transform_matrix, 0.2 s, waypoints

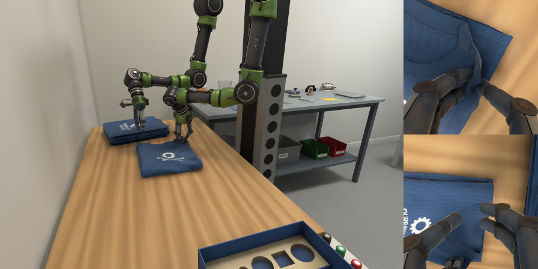R 503 -86 927, 0 5 -100, 7 -100 -5, 22, tips 0 -20 145, 12 20 147, -12 19 147. L 310 -40 844, 9 2 -100, -97 -20 -10, 0, tips 0 11 145, 12 -5 147, -12 -4 148. Base. Camera 675 995 1284, -39 -85 -35, -91 42 0
right matrix: 0.998 0.068 0.001 0.503 0.068 -0.996 0.050 -0.086 0.004 -0.050 -0.999 0.927; gripper: 0.022; thumb: 0.000 -0.020 0.145; index: 0.012 0.020 0.147; middle: -0.012 0.019 0.147
left matrix: 0.201 -0.975 0.095 0.310 -0.980 -0.200 0.018 -0.040 0.001 -0.096 -0.995 0.844; gripper: 0.000; thumb: 0.000 0.011 0.145; index: 0.012 -0.005 0.147; middle: -0.012 -0.004 0.148
base: 0.000 0.000 0.000

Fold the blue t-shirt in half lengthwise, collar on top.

right thumb: 0.000 -0.020 0.146
left matrix: 0.201 -0.973 0.117 0.309 -0.979 -0.201 0.008 -0.048 0.016 -0.117 -0.993 0.854; thumb: 0.000 -0.011 0.134; index: 0.012 0.012 0.138; middle: -0.012 0.015 0.137
